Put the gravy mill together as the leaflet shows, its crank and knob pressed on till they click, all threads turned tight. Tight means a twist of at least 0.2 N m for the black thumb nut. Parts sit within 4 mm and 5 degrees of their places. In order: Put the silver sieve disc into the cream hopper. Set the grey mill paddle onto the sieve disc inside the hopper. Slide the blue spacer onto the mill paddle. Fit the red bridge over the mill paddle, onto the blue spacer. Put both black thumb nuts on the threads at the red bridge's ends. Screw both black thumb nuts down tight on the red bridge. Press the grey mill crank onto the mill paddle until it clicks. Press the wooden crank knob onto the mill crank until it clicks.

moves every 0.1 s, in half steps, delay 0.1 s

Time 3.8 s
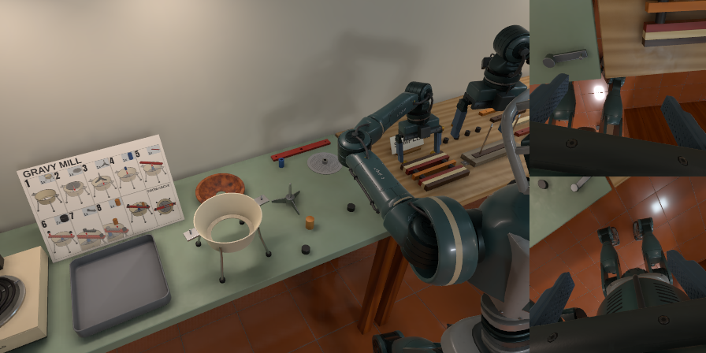C541 R627631437500600500600500509110e699590429 L621688488514598488598488514110e557644446

L518504526517506518500e542472508
L513502523515504514500e532478505
L510502518511502512500e526484502
L506500513508502509500
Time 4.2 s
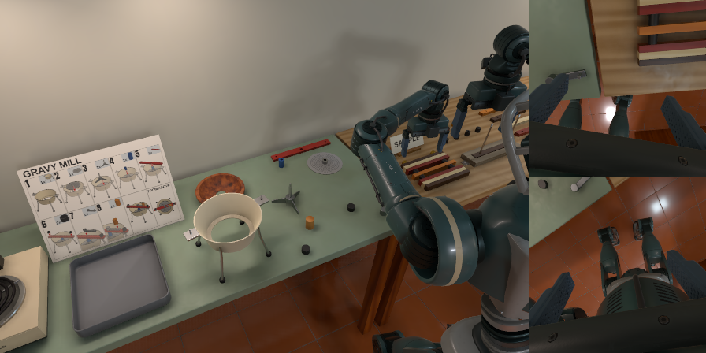C541 R626631437500600500600500509110e699590429 L624689493502600498599498510110e565639447

hold
L501500502
hold
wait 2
B499502502
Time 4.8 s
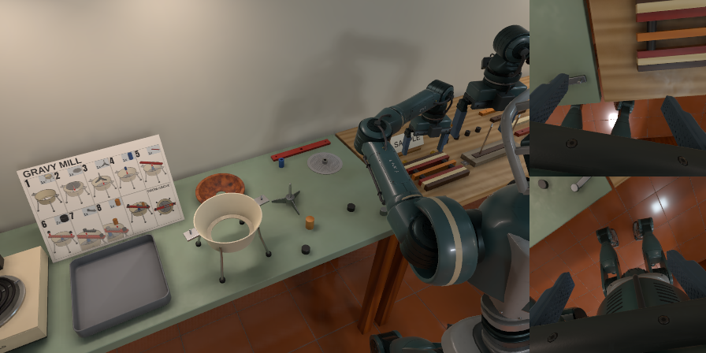C541 R626631437500600500600500509110e699590429 L625689494500600500600500510110e566639447

B497507507
B494513513
B492519520
B489524525
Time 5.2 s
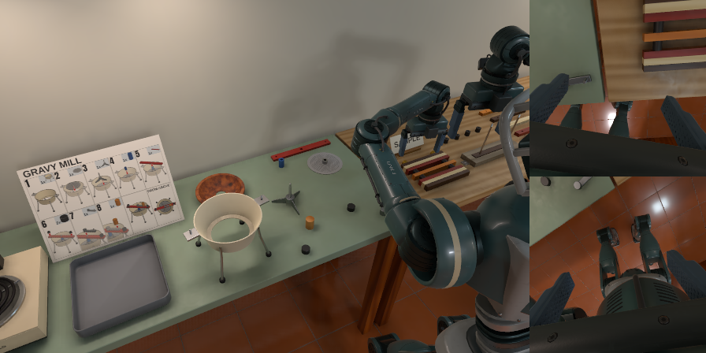C541 R621631434500600500599501512110e692590429 L618689492500600500599500512110e558639442

B487528530
B485532533
B484534536
B484535537
